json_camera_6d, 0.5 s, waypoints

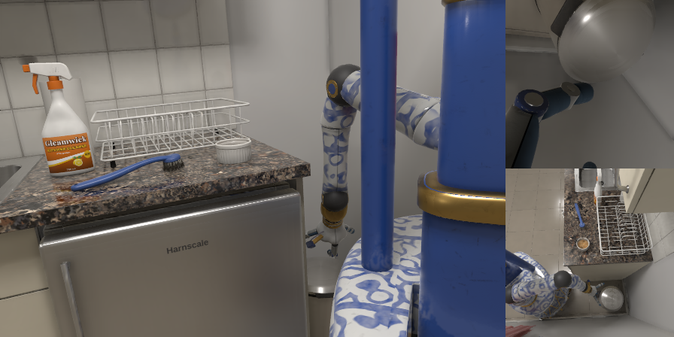R 249 264 1227, 8 72 69, -14 -68 72, 127, tips 0 -5 144, 91 52 134, -91 52 134. Camera 1133, -8 -96 -26
{"arm": {"position": [0.249, 0.264, 1.227], "rotation": [-0.987, 0.156, -0.047, -0.141, -0.676, 0.723], "gripper": 0.127, "thumb": [0.000, -0.005, 0.144], "index": [0.091, 0.052, 0.134], "middle": [-0.091, 0.052, 0.134]}}

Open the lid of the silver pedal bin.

{"arm": {"position": [0.259, 0.389, 1.261], "rotation": [-0.987, 0.156, -0.046, -0.141, -0.676, 0.723], "gripper": 0.127, "thumb": [0.000, -0.005, 0.145], "index": [0.091, 0.052, 0.134], "middle": [-0.091, 0.052, 0.134]}}
